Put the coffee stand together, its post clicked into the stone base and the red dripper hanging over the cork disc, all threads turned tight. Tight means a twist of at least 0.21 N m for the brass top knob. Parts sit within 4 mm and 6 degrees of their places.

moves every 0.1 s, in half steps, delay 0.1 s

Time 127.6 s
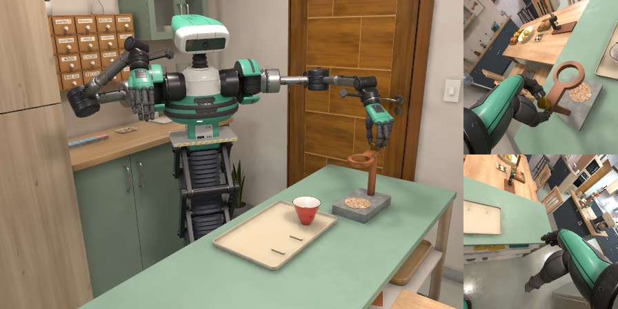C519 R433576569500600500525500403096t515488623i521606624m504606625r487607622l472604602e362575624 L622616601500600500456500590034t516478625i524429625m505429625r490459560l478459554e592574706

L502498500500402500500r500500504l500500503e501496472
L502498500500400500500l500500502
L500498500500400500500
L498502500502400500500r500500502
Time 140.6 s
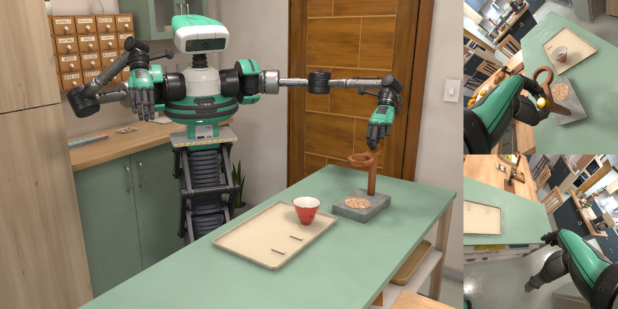C519 R433576569500600500525500403096t515488623i521606624m504606625r487607622l472604602e362575624 L622617601501600499559500581022t516472624i524436625m506435625r490458556l478458551e589574685

L500496500500486500500t500495499i500503499m500502499r499500500
L500498500500454500500t500501500i500499500m500499500r500501500
L502498500500420500500i500498500m500499500r500501500
L502498502500404500500t501501500i499497500m500498500
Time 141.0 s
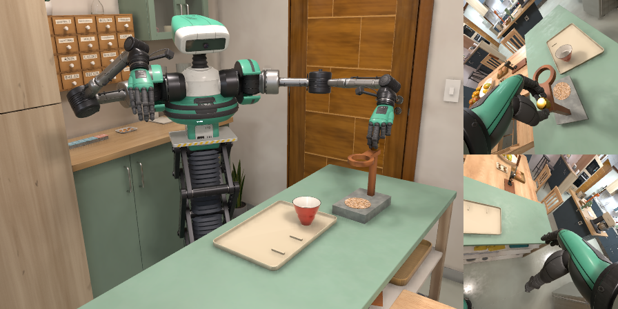C519 R433576569500600500525500403096t515488623i521606624m504606625r487607622l472604602e362575624 L622617601501600500539500592025t515474624i525435625m506434625r490459556l478458551e591575696

L500500502500402502500t501502500i499498500m500497500
L498500500498402502500t500504500i500497500m500496500
L498500500498404500500t500502500i500497500m500497500
L498500500500404500500t500501500i500497500r500500501l500500501
